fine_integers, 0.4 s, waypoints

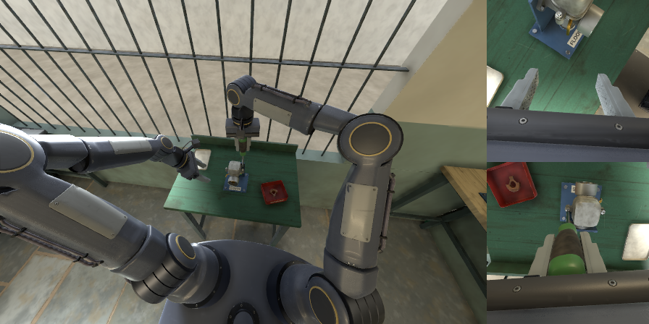R 468 81 1080, 0 0 -100, -18 98 0, 29. L 404 234 964, 24 -44 -87, -87 -49 0, 70. Base. Head 9 52. Camera 47 13 1535, 61 9 -79, 15 -99 0
46799,8111,107963,-2863,31279,-28,2880,40431,23378,96448,24181,-14185,6497,7013,0,0,0,1554,9071

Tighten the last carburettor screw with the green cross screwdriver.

46839,8166,107956,-9598,29942,-25,1894,40430,23417,96452,24179,-14183,6494,7013,-15,-16,2,1558,9070
